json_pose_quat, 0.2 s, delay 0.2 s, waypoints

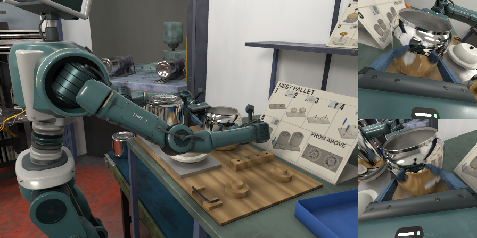R 626 -158 96, 16 93 -34, 99 -17 0, 110. L 630 -18 97, 12 -94 -33, -99 -13 1, 110. Base. Camera -56 -995 497, 45 84 -31, 88 -47 0
{"right": {"position": [0.626, -0.158, 0.096], "rotation": [0.371, -0.626, -0.526, -0.440], "gripper": 0.110}, "left": {"position": [0.630, -0.018, 0.097], "rotation": [0.383, 0.614, -0.537, 0.433], "gripper": 0.110}, "base": [0.000, 0.000, 0.000]}

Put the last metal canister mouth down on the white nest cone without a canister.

{"right": {"position": [0.627, -0.143, 0.089], "rotation": [0.369, -0.628, -0.527, -0.438]}, "left": {"position": [0.629, -0.034, 0.091], "rotation": [0.383, 0.615, -0.539, 0.430]}, "base": [-0.001, 0.000, 0.000]}
